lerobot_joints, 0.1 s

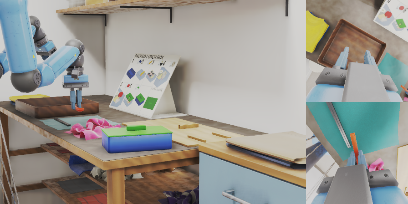R joints -34 5 108 0 -112 -42, 395 -6 79, 1 0 -100, 97 -25 1, 11. L joints 29 5 128 7 -102 -10, 479 402 215, 51 14 -85, 26 -97 0, 50. Torso joints 687. Base. Camera -421 -1776 344, 55 83 -13, 83 -55 -1
{"right_j1.pos": -33.8, "right_j2.pos": 5.2, "right_j3.pos": 107.8, "right_j4.pos": -0.3, "right_j5.pos": -112.4, "right_j6.pos": -41.8, "right_grip.pos": 12, "left_j1.pos": 28.6, "left_j2.pos": 5.1, "left_j3.pos": 128.5, "left_j4.pos": 7.2, "left_j5.pos": -102.0, "left_j6.pos": -10.1, "left_grip.pos": 54, "t1.pos": 686.6, "forward.pos": 0.0, "left.pos": 0.0, "turn_left.pos": 0.0}

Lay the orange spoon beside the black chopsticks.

{"right_j1.pos": -39.8, "right_j2.pos": 7.0, "right_j3.pos": 105.1, "right_j4.pos": 0.2, "right_j5.pos": -111.7, "right_j6.pos": -41.4, "right_grip.pos": 9, "left_j1.pos": 28.6, "left_j2.pos": 5.1, "left_j3.pos": 128.5, "left_j4.pos": 7.2, "left_j5.pos": -102.0, "left_j6.pos": -10.1, "left_grip.pos": 54, "t1.pos": 686.6, "forward.pos": 0.0, "left.pos": -0.1, "turn_left.pos": 0.0}
